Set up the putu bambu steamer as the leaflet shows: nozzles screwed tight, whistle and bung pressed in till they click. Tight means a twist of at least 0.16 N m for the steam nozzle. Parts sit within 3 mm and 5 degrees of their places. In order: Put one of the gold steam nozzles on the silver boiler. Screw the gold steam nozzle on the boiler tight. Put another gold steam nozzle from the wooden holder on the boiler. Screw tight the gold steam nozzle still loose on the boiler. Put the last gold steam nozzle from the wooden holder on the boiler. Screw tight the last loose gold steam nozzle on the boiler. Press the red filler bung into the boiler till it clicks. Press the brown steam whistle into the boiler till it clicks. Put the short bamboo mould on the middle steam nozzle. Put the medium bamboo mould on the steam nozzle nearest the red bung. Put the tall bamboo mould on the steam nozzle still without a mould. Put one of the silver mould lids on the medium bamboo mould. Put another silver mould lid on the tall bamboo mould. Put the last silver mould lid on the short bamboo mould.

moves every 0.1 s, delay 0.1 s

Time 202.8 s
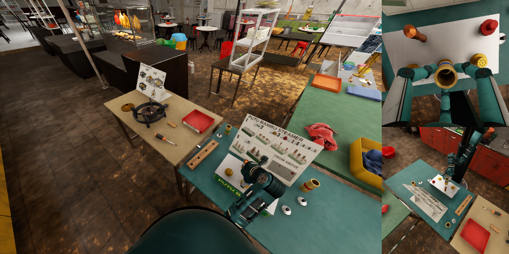C546 R571664312519597515520512403037t500474651i524514652m477514652e518645253

R500508500
R500506500
hold
hold
hold
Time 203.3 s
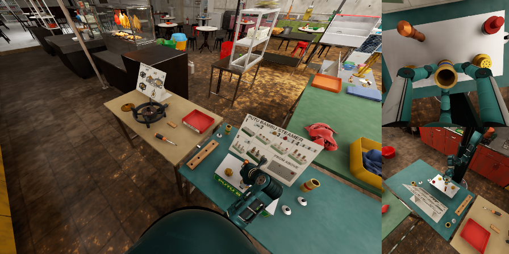C546 R571667312519597516520512403038t500473652i524514652m476514652e517646252

Rt500507498i491495496m510495496
Rt500499500i499500500m501500500
Ri501500500m499500500
Rt500499500i501501500m499501500
Rt500499500i502501500m498501500
Rt500498500i502501500m498501500
Rt500492500i506503500m494504500
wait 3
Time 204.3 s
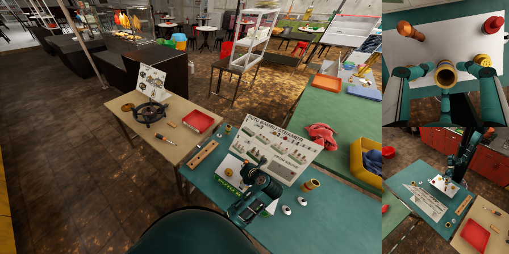C546 R571667312519597515520512403054t500464652i531518652m469518652e517646252

hold
R500499500
hold
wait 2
R500488500t500497500i502501500m498501500
R499476502
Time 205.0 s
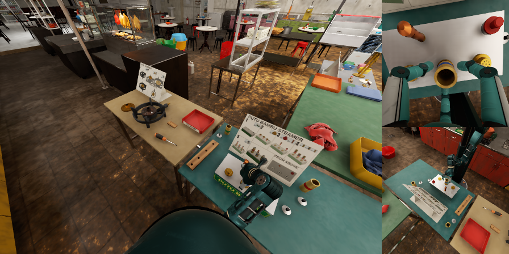C546 R571667312519597516520512403056t500463652i532518652m468518652e517646253

R494469512501498500500m498501500
R487468525501497500500
R481475537502496500500
R478483544502495500500
R476488547502494500500
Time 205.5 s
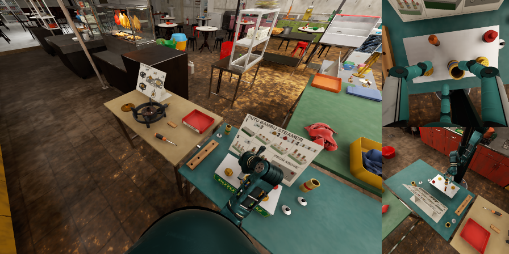C546 R566653321519597518524513404061t500461652i533519652m466519652e522643261

R475489547503495500500
R475491547503496501500
R475491548503496501500
R476491548503497501500
R476492548503498500500
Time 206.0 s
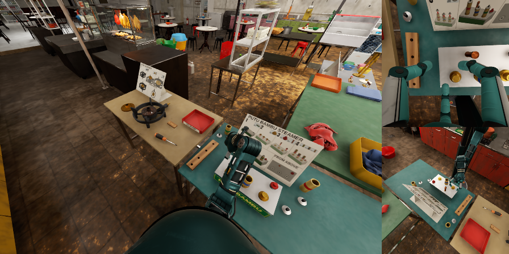C546 R553647347516596523532517407061t500461652i533519652m466519652e522637275

R476492548503498500500
R475491547503498501500
R475491547503499501500
R476492547503500501500
R476492547504500501500
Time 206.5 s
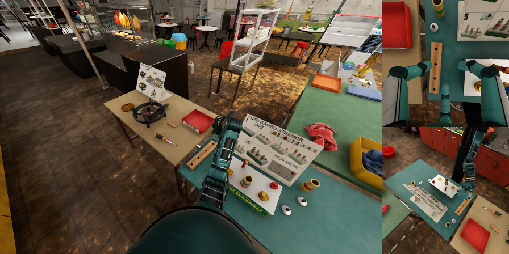C546 R540643373514595527534521409061t500461652i533519652m466519652e518629290

R477492545504500501500
R482493537
R488495526502501501500
R494497513
hold
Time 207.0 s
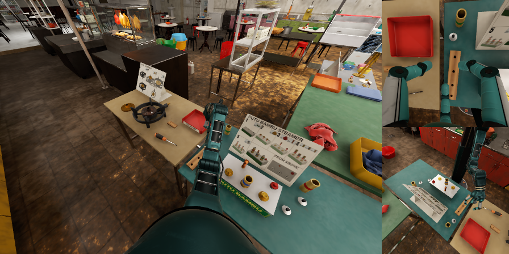C546 R530639394513594531533525409061t500461652i533519652m466519652e514618302

hold
hold
hold
hold
B504500497
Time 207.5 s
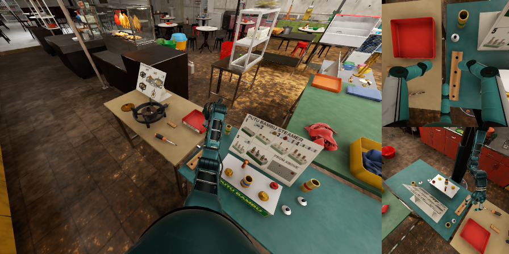C546 R529639395512594532533526409061t500461652i533519652m466519652e513618303

B514500489
B529499478
B543499468
R502505506 B553498462
R502504505 B558498458
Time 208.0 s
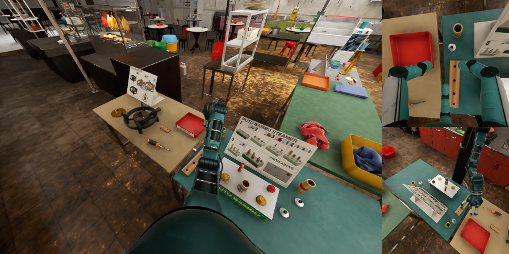C546 R529638395513594532533527409061t500461652i533519652m466519652e512618301

B558498458
B553498462
B543499468
B529499479
B514500490
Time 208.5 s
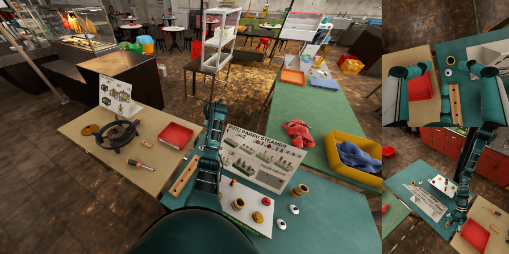C546 R529639394512594531533526409061t500461652i533519652m466519652e513618300

R498497496
hold
hold
hold
hold
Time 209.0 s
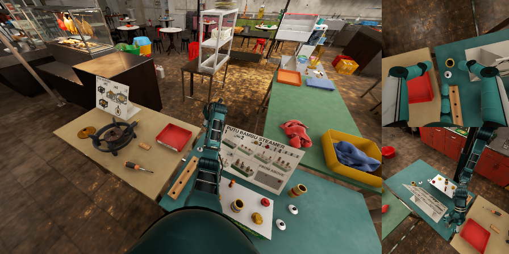C546 R529638395512594532533526409061t500461652i533519652m466519652e514618304

hold
hold
hold
R500510499
R500524500
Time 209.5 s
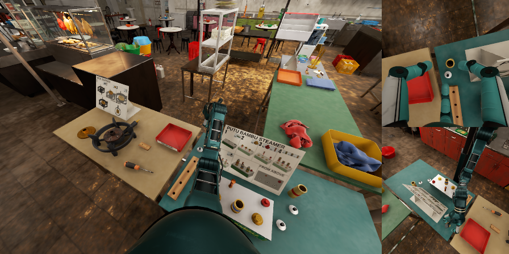C546 R529639395513594532533526409061t500461652i533519652m466519652e514618303

R500539500
R500547499
R500552498
R501550498
R500540499
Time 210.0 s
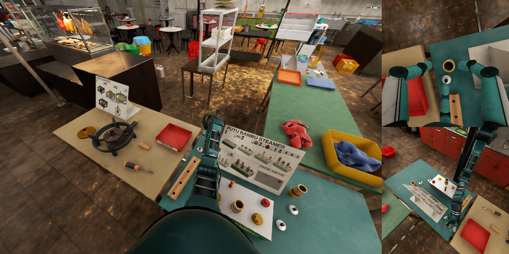C546 R529662394512594531533526409061t500461652i533519652m466519652e512624298

R500528500
R500514500
R500505499
hold
hold
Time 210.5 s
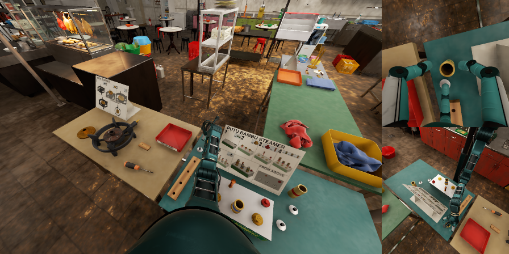C546 R529672394512594532533526409061t500461652i533519652m466519652e512626296

hold
hold
R500507500t500501500
R499515499t500504500i495497500m506497499
R499524499t500501500i499499500m502499500
R499529500t500502500i497498500m504498500
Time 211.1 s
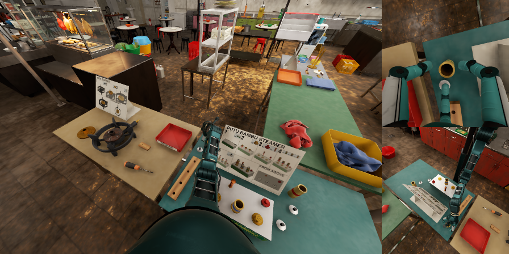C546 R529675394512594532533526409060t500462652i533519652m467519652e512626296

R500526500t500508498i490494497m510494497
R500519500t500501500i498499500m502499500
R500510500i502501501m498501501
hold
Rt500499501
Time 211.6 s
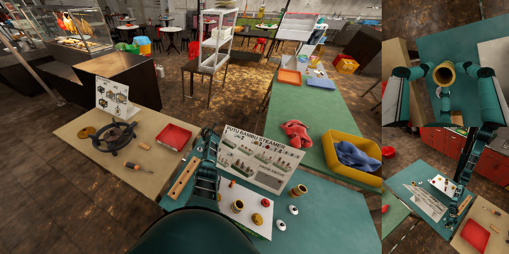C546 R529687394512594531533526409049t500465652i528516651m473516652e512625297

Rm498501500
Rt500502500i498499500m503498500
Rt500507500i496498500m505497500
Rt500505500
Rt500505500i496498500m505497500
Rt500505500i496498500m504498500
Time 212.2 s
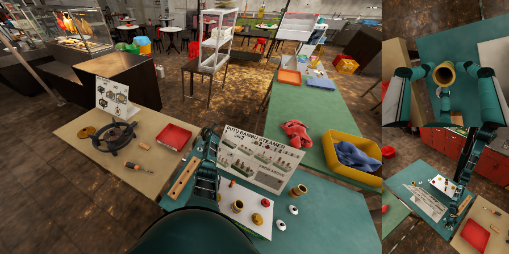C546 R529687394512594532533526409046t500469652i528516652m473515653e512625297

Ri496498500
Rt500503499i496498499m505497498
Rt500508496i489494495m512493494
Rt500513494i482490492m519489491
Rt500514494i482490491
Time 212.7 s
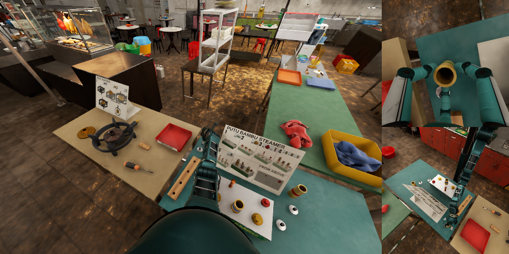C546 R529687394512594532533526409039t500473652i525514652m477513652e512625297

Ri482490491m518490491
Rm518490491
Ri482490492
R500498500
R500488498
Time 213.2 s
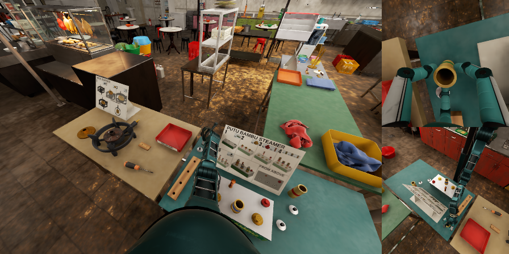C546 R529687394512594532533526409037t500473651i524514652m477513652e512625297

R498475495500499500500
R494462487500497499500
R491454478499496499500
R491454470498496499500
R494456466498496499500
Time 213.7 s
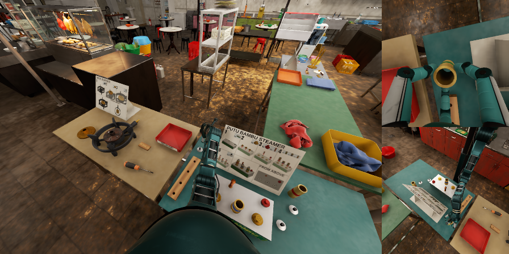C546 R526669387512594532537526411037t500473651i524514652m477513652e510630291

R503459463498497500500
R511462460497499500500
R519466459497501500500
R524469459497502500500
R527472459497502500500
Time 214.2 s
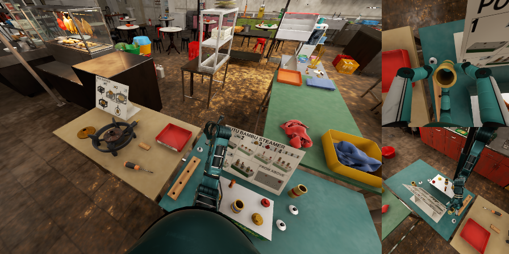C546 R531649366513595530539523411037t500473651i524514652m477513652e512636283

R529475458497503500500
R530479456498504500500
R529484453498504500500
R527489451498504500500
R526494449498505501500
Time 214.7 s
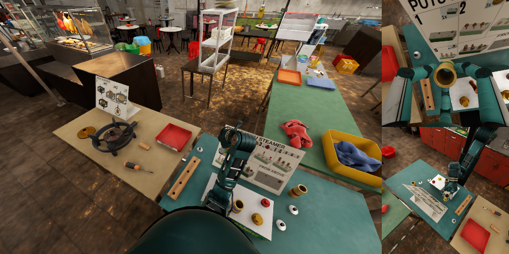C546 R546637342515595526534520408037t500473651i524514652m477513652e520637277

R524499448499506501500
R523503448499507501500
R522507447499507501500
R520510447500507501500
R519512447500508501500
